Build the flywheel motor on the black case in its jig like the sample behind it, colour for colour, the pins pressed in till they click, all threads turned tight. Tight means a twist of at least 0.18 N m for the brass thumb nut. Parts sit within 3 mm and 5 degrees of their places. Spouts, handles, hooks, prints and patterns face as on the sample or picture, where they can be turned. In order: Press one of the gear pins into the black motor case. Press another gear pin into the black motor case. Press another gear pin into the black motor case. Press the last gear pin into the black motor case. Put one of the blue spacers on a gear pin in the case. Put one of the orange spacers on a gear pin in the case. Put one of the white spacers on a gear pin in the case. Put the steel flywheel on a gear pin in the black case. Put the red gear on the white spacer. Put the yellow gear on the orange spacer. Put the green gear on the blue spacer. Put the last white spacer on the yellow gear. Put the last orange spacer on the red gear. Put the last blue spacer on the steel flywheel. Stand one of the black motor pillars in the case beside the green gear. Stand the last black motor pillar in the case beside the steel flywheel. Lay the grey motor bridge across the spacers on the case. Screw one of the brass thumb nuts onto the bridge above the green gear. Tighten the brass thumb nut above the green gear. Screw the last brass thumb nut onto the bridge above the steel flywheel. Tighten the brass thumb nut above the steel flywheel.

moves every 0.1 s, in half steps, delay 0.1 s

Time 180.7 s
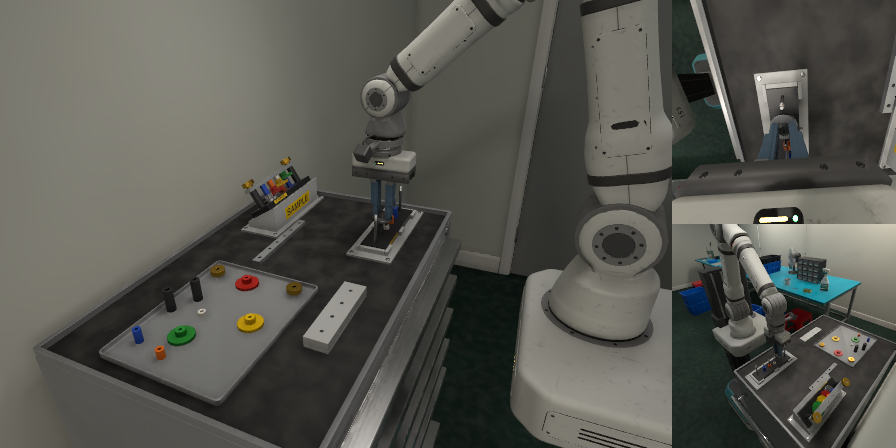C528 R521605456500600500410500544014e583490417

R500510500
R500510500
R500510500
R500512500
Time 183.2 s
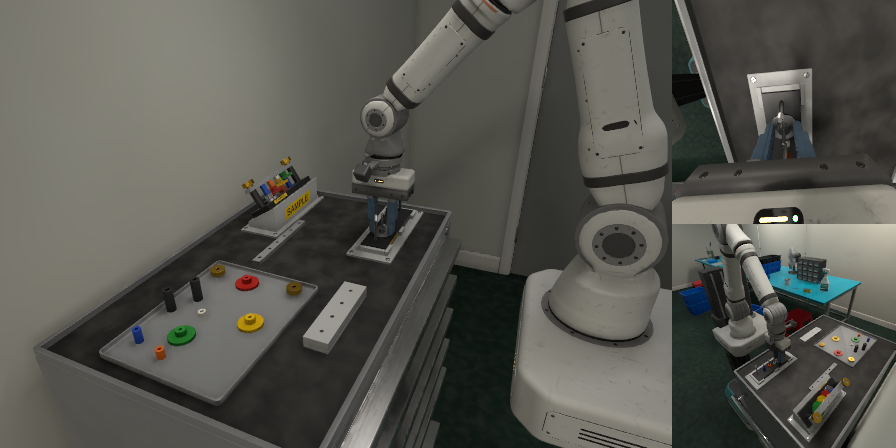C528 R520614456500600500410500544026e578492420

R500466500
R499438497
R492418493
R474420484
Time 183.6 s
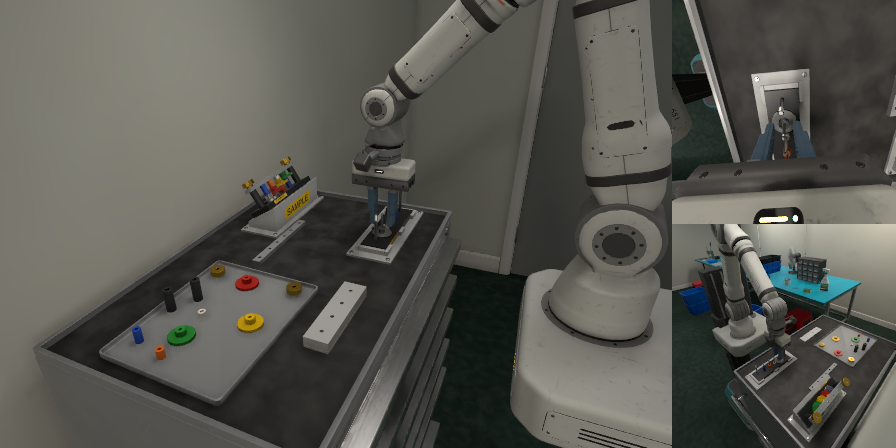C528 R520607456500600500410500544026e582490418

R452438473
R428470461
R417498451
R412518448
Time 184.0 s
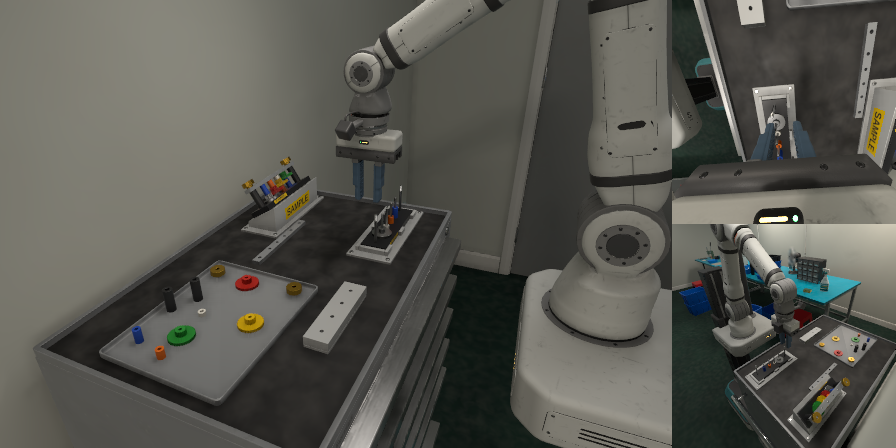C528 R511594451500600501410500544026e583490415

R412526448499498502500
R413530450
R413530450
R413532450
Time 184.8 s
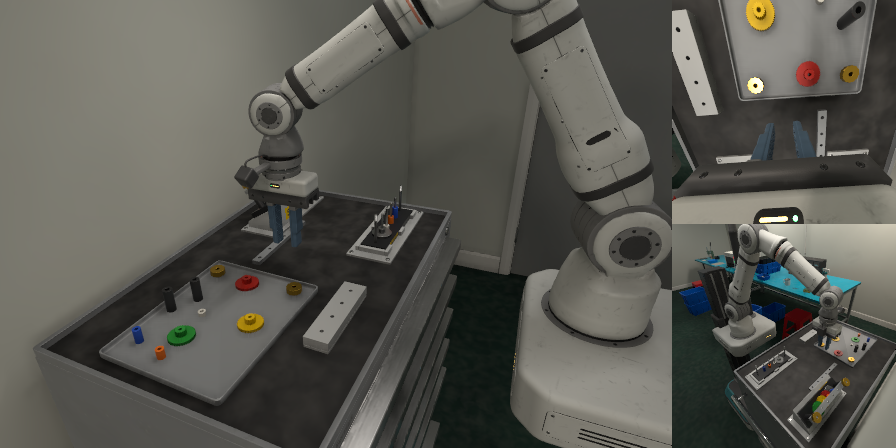C528 R473605429500600501410500543026e553502414

R433532460
R454526473
R473520485
R490510493
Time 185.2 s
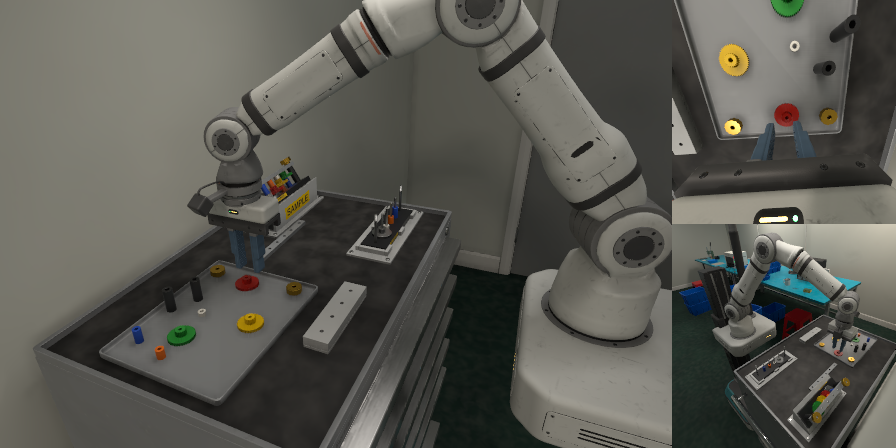C528 R459611421500600501410500543026e541510412

hold
hold
hold
hold
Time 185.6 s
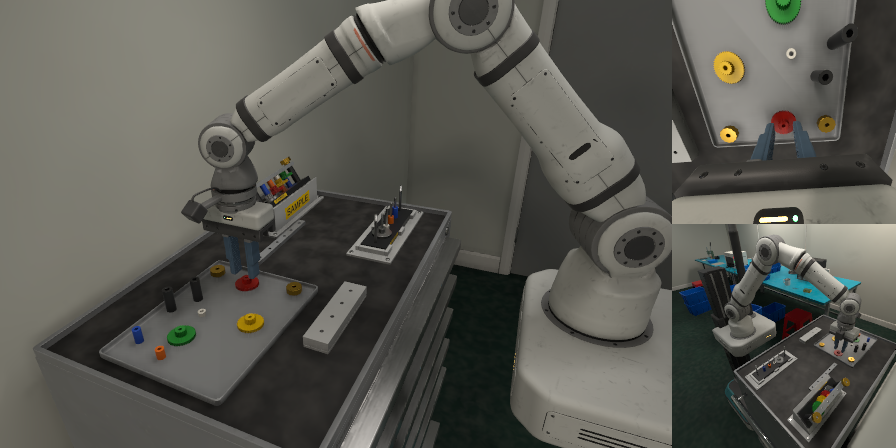C528 R458613420499600500410499543026e539511411

hold
R502508501
R502516501
R502518501
R500516500
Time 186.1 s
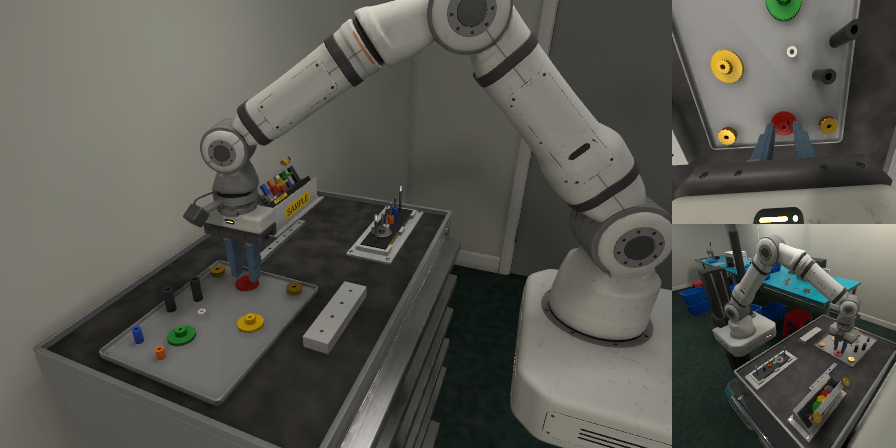C528 R458615420499600500410499543026e539511411

R500510500
hold
hold
R500500500500500500474
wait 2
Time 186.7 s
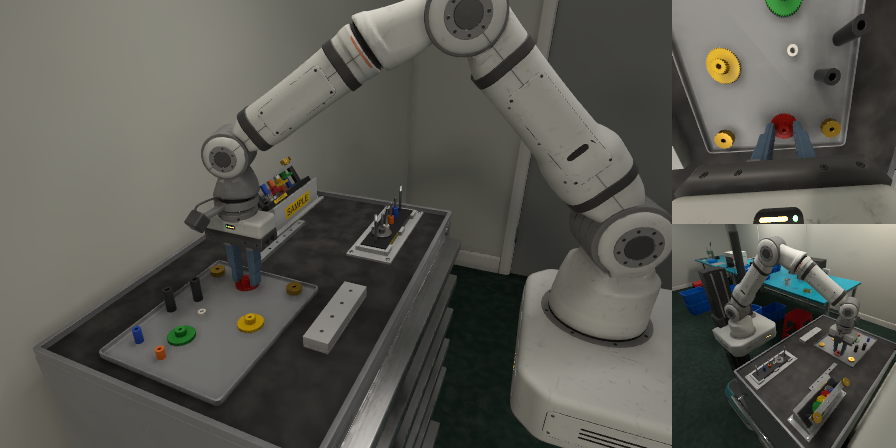C528 R458617421499600500410499543026e538512411

hold
hold
hold
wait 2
R502484501
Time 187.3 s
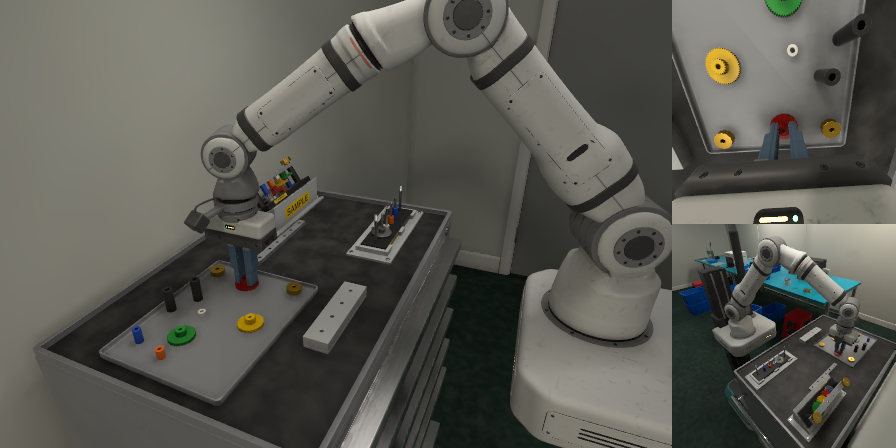C528 R458617421500600500410499543013e538512411

R509468505
R531460520
R557460539
R578462551
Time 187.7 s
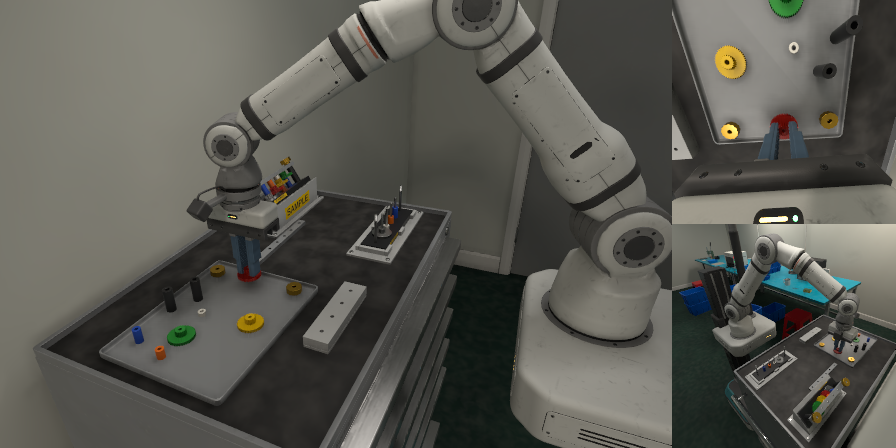C528 R460612422499600500410499543013e542509412

R589466557
R593468558
R592468560
R594468561
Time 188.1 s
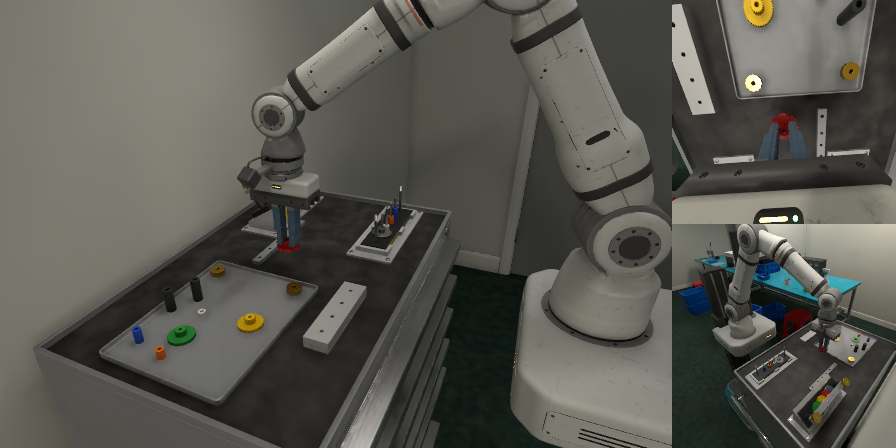C528 R478604434499600500410499543013e557499415

R594468561
R592468560501502498500
R592468562
R594472562
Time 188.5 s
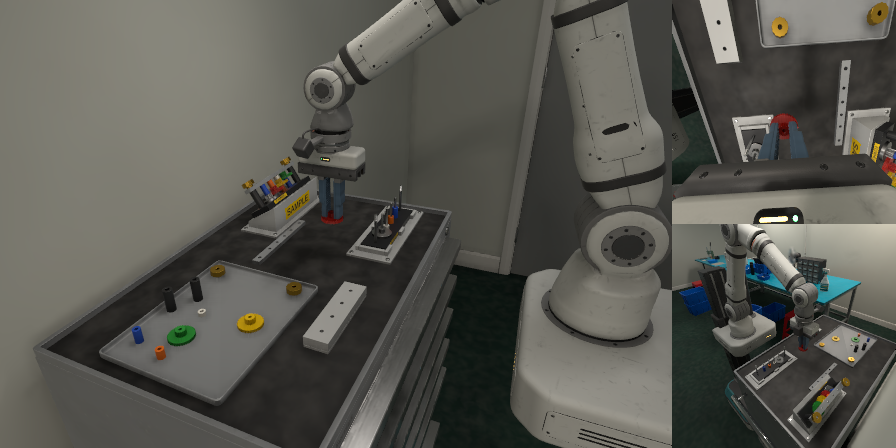C528 R498598446499600500410499543013e573493417

R594480561
R585502556
R569522547
R541532529
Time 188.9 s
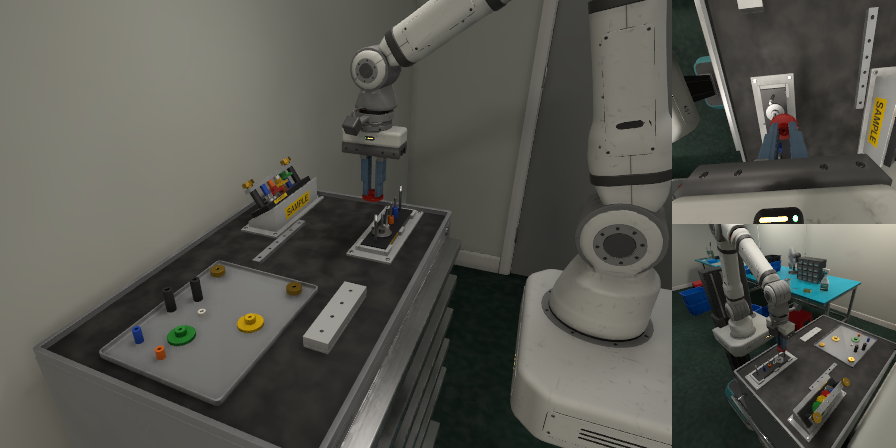C528 R518594458499600500410499544013e586489416

R519530514
R505520504
hold
hold
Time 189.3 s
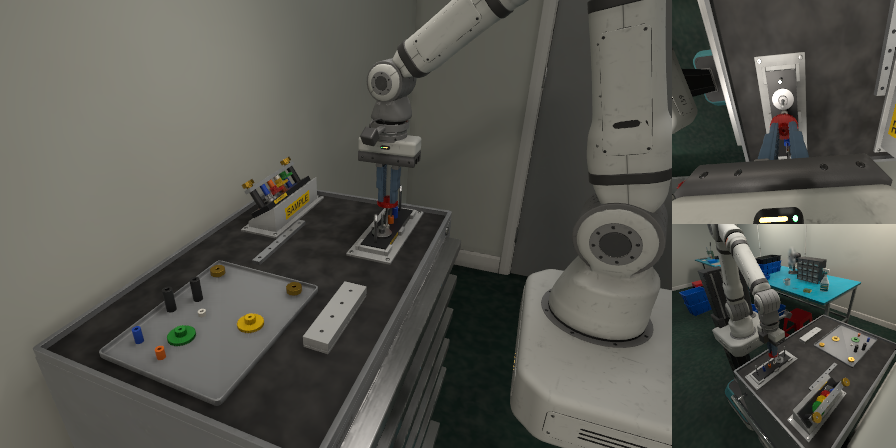C528 R524600462500600500410500544013e586490417

hold
R500500500
R500504500
R500508500
R500510500
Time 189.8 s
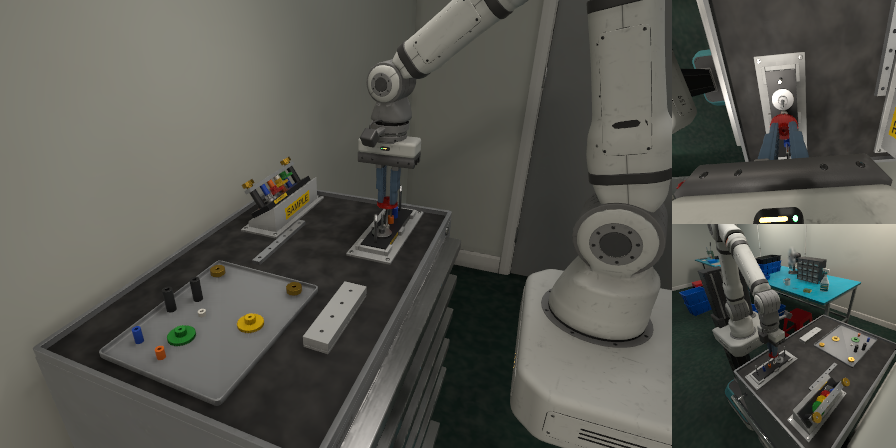C528 R524600462500600500410500544013e586490418

R500510500
R500510500
R500510500
R500510500
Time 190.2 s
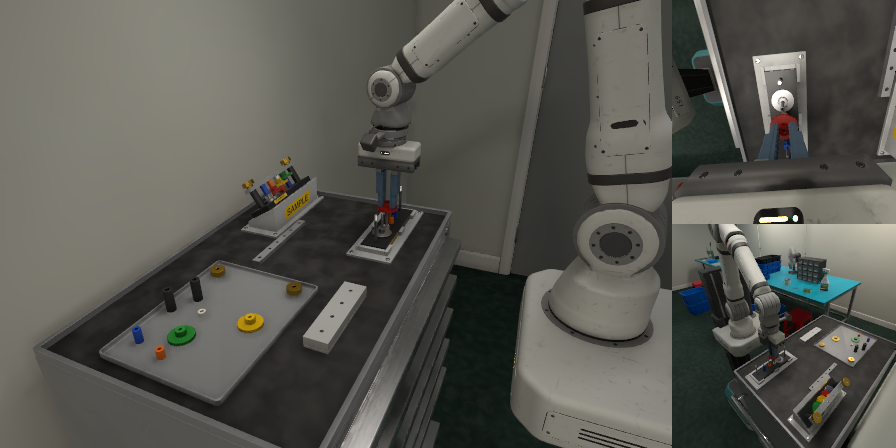C528 R524603462500600500410500544013e585490418

R500510500
R500510500
R498510499
R500510500
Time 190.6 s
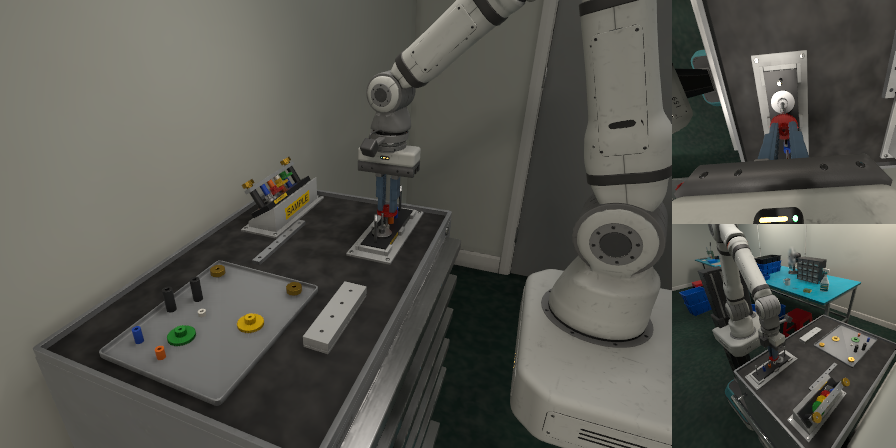C528 R524605462500600500410500544013e584490419

R500510500
R500510500
R500510500
R500510500
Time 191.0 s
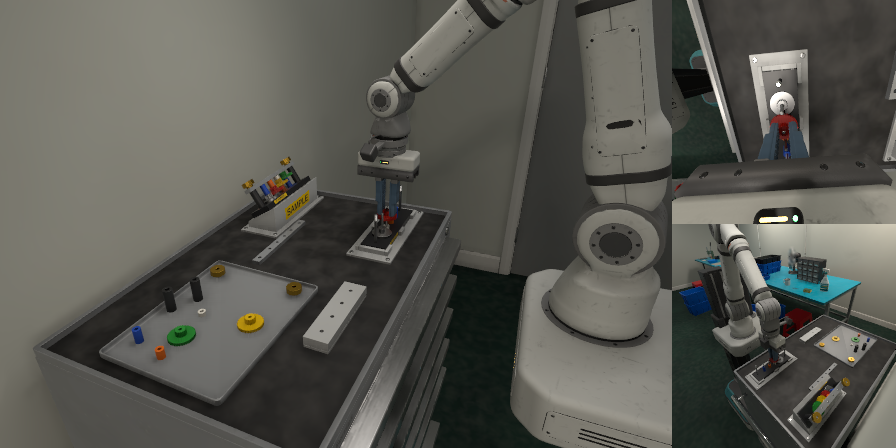C528 R523607462500600500410500544013e582491420

R500510500
R500510500
R500510500
R500510500
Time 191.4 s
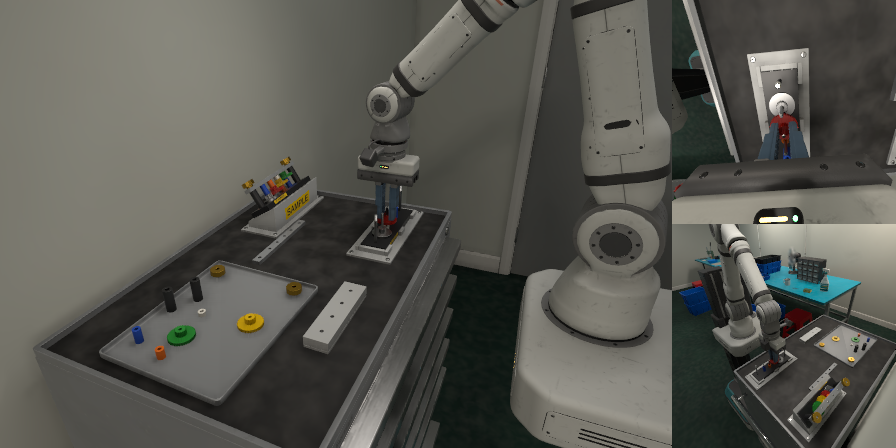C528 R523609462500600500410500544013e581491421

R500508500
R500506500
R500504500
hold
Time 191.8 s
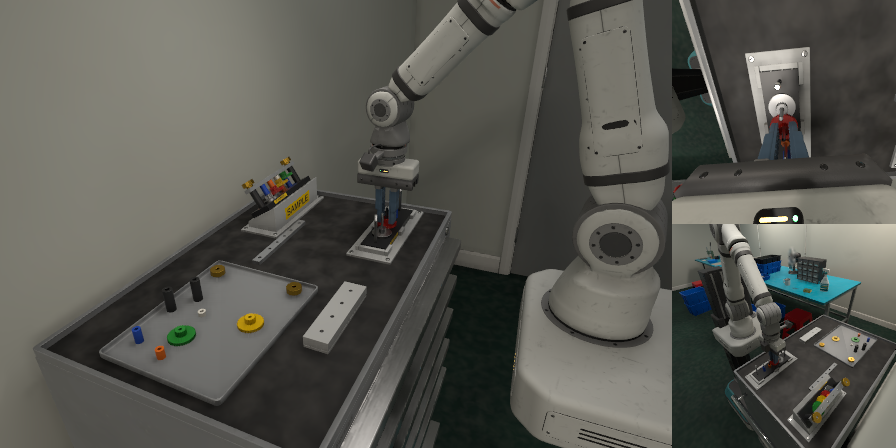C528 R523611462500600500410500544013e580492422

hold
hold
R500500500500500500512
hold
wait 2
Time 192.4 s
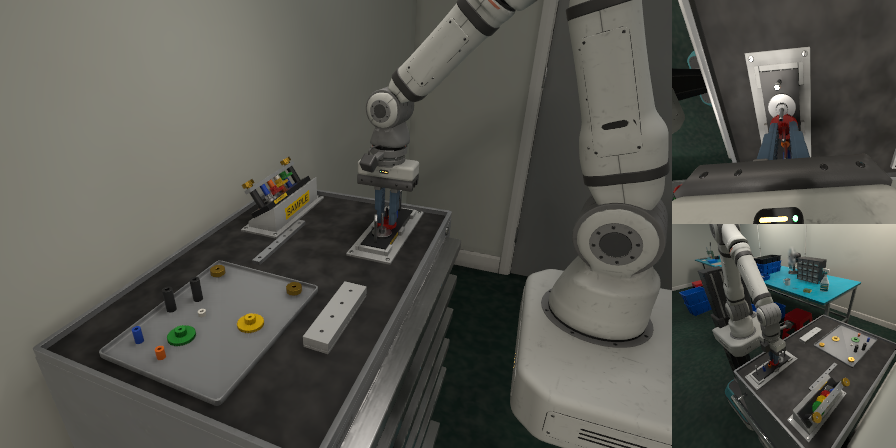C528 R523612462500600500410500544020e580492422

hold
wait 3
R501484498
R499466496
R490442486
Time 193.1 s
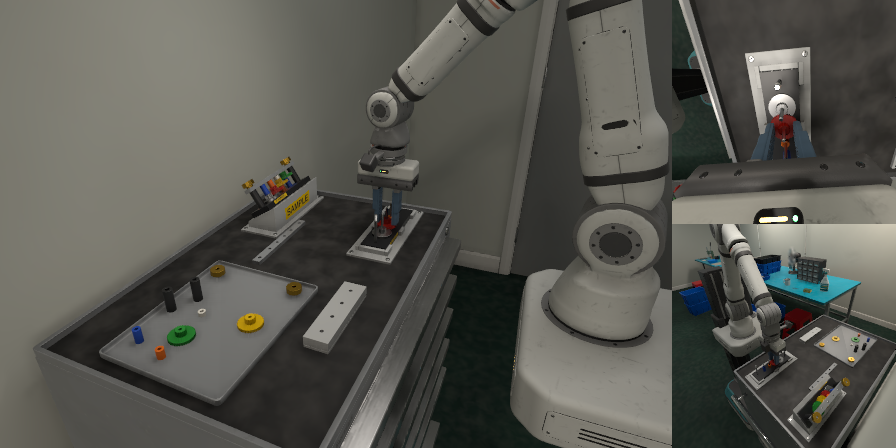C528 R523611462500600500410500544025e581491421

R479426475
R462434455
R446456437
R435482426
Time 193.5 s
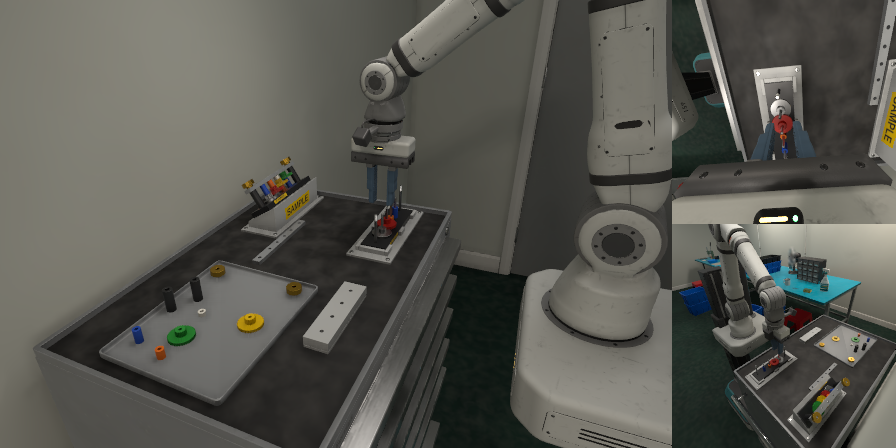C528 R519597457500600501410499544025e586489416

R432504422
R432516421
R432522421
R432524421
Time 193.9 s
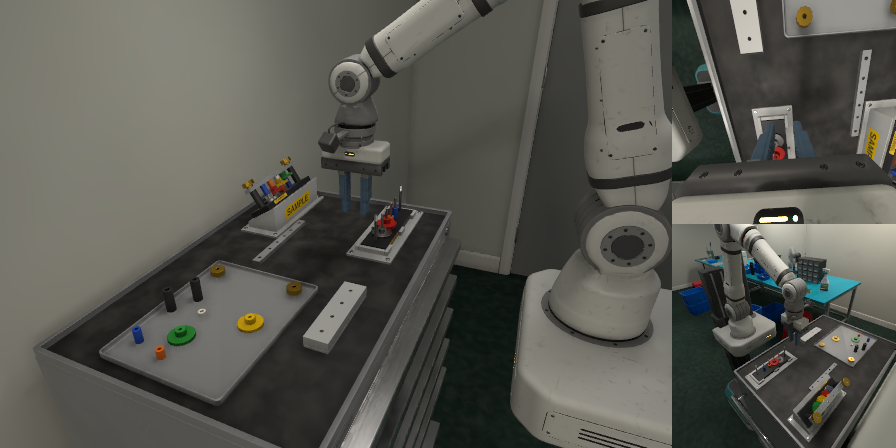C528 R505596441500600501410500544025e580491413

R432524421
R432524422
R432524422
R432524422
